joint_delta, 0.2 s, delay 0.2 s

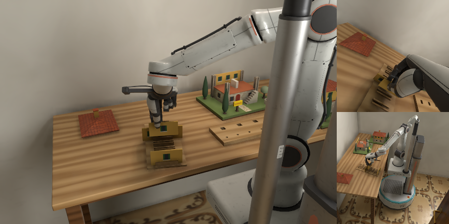R joints -56 -10 129 -68 66 79, 417 276 108, 9 -3 -100, 96 -25 9, 0, tips 21 55 176, 34 77 178, 9 77 178, -14 57 85, -30 58 77. Torso joints 374. Base. Camera -460 531 621, 84 -29 -46, -34 -94 -3

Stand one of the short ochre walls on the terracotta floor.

R601507412519566402499t501514496i498493497m499493497r500501495l499501495 B500500500
